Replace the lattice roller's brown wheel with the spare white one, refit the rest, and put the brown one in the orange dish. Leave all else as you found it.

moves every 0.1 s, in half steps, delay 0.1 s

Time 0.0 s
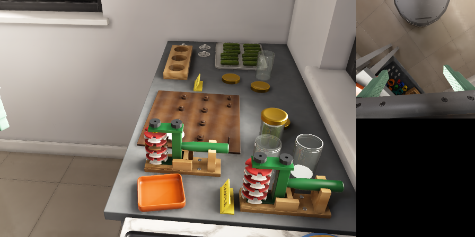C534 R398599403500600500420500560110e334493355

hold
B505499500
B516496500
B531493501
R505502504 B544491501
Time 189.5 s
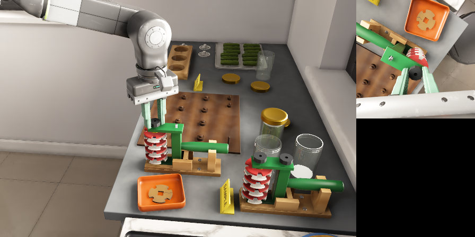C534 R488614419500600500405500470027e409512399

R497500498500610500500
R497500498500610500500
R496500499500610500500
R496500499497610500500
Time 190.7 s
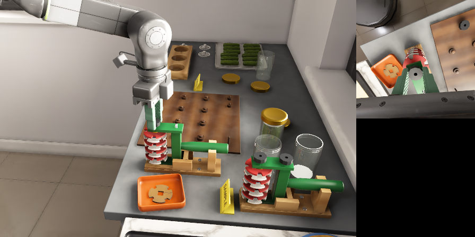C534 R488614419500600501556499583027e409511399

R496500499499610502500
R496500499499610502500
R496500499499608502500
R496500499499608502500
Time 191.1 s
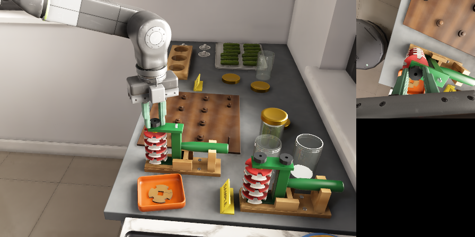C534 R488614419500600500599500515027e409511399

R496500499499610502500
R497500500500610500500
R497498500500602500500
R497498500500564500500
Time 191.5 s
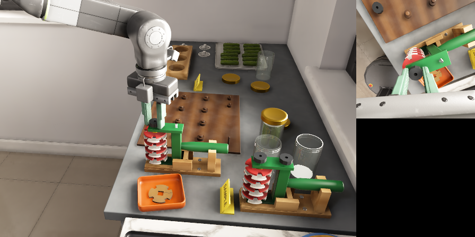C534 R488614419500600500579500438027e409511399

hold
R497498500500504500500
hold
hold
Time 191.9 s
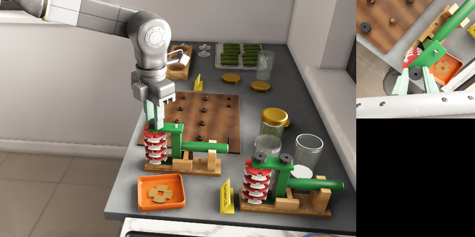C534 R488614419500600500565500424027e409511399

R498498499500500500510
R498498499500500500507
hold
hold
R496498499500492500500
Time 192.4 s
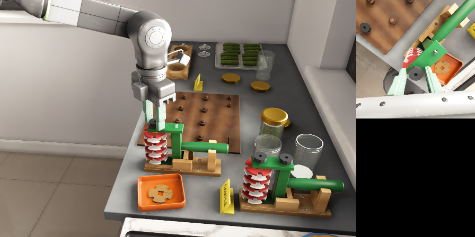C534 R488614419500600500565500424037e409512399

R496498499500454500500
R497498500500416500500
R497498500502398501500
R497498500502394501500
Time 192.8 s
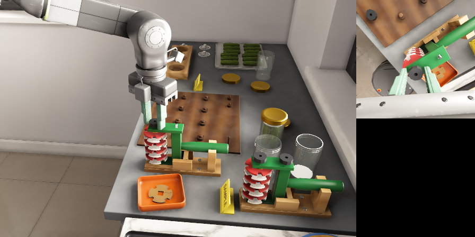C534 R488614419500600500591500458034e409512399

R497498498501394498500
R497498498501394498500
R497498500500396500500
R497500500500396500500
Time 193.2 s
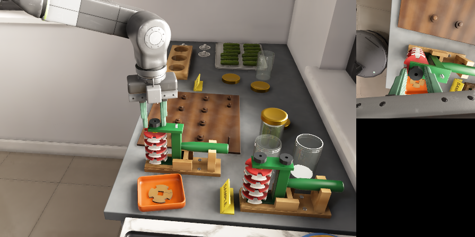C534 R488614419500600500593500536034e409511399

R497498500500394500500
R498498499500394500500
R498498499500394500500
R497498500500394500500
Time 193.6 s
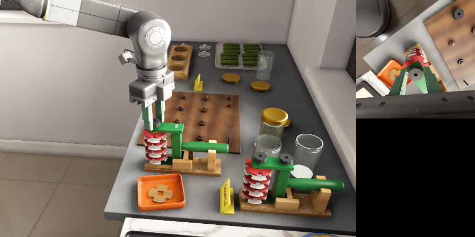C534 R488614419500600500540500592034e409512399

R496498499500394500500
R496498499500394500500
R498498499500394500500
R498498499500394500500
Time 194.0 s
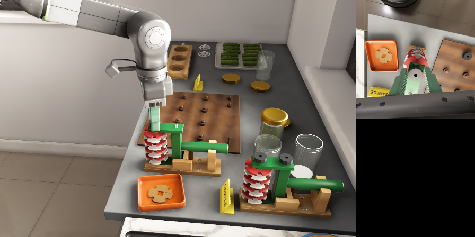C534 R488614419500600500462500592034e409512399

R498498499500396500500
R497498500500396500500
R497498500500394500500
R496498499500394500500
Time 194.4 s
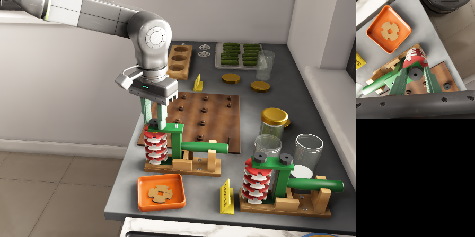C534 R488614419500600500407500538034e409512399

R497498498500394500500
R498498499500402500500
R497498500500438500500
hold
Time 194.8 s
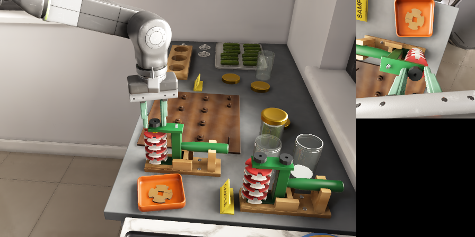C534 R488614419500600500406500466034e409512399

hold
R498498499500500500483
hold
hold
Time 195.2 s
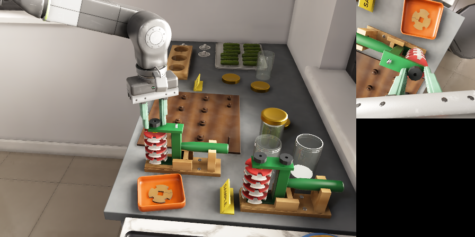C534 R488614419500600499408500462034e409512399

hold
hold
hold
R496498499501508498500
R496498499500544500500
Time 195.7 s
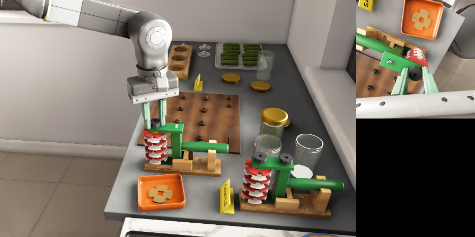C534 R488614419500600500407500462027e409512399

R497498500500584500500
R497498500500602500500
R497498500500606500500
R497498500500606500500
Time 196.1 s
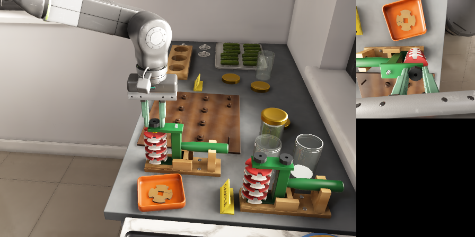C534 R488614419500600500403500523027e409512399

R497498500498606499500
R496496499498606499500
R497496498500600500500
R497498498500576500500
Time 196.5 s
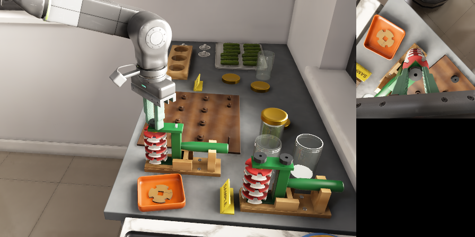C534 R488614419500600500448500585027e409512399

R498498499500550500500
R497496500498538499500
R497496500498536499500
R497498500500534500500
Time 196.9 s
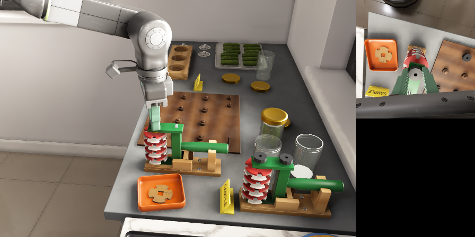C534 R488614419500600500485500599027e409512399

R498498499500538500500
R496498499500564500500
R496498499500592500500
R497498500500604500500
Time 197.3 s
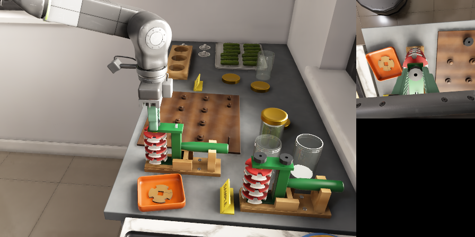C534 R488614419500600500525500597027e409511399

R497498500500602500500
R498498499500576500500
R497498498500550500500
R497498500500478500500
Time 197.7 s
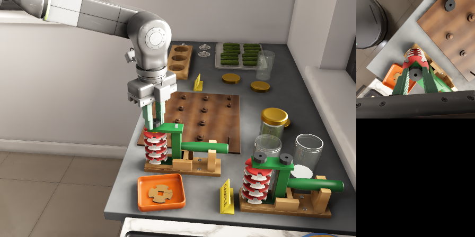C534 R488615419500600501578499563025e409511399

hold
R497498500
hold
hold
